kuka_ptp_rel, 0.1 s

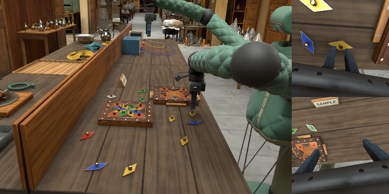R joints 145 61 -124 99 -64 102 -147, 686 -470 1131, 0 0 -100, 0 -100 0, 110. L joints 114 37 -104 134 -76 77 -102, 506 45 868, 0 0 -100, -26 -96 0, 22. Torso joints 451. Base. Camera 811 1147 1318, -7 -93 -35, -100 6 3

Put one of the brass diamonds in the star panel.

; hold
